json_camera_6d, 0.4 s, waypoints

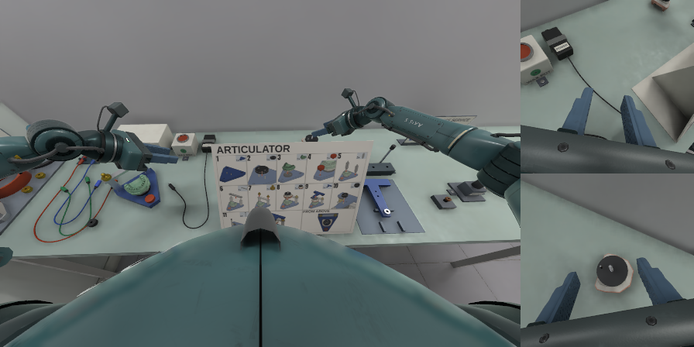R 240 -174 681, -50 4 86, 71 -55 44, 73. L -258 -51 489, 51 4 86, 71 55 -44, 36. Base. Head 0 52. Camera 541, 0 -62 -79
{"right": {"position": [0.240, -0.174, 0.681], "rotation": [-0.494, -0.833, -0.249, 0.710, -0.551, 0.438], "gripper": 0.073}, "left": {"position": [-0.258, -0.051, 0.489], "rotation": [0.493, -0.832, -0.254, 0.706, 0.553, -0.441], "gripper": 0.036}, "base": [0.000, 0.000, 0.000], "head": [0.001, 0.908]}

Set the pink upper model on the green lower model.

{"right": {"position": [0.221, -0.155, 0.737], "rotation": [-0.500, -0.828, -0.253, 0.701, -0.558, 0.445], "gripper": 0.073}, "left": {"position": [-0.258, -0.051, 0.489], "rotation": [0.494, -0.831, -0.254, 0.706, 0.554, -0.441], "gripper": 0.036}, "base": [0.000, 0.000, 0.000], "head": [0.001, 0.908]}
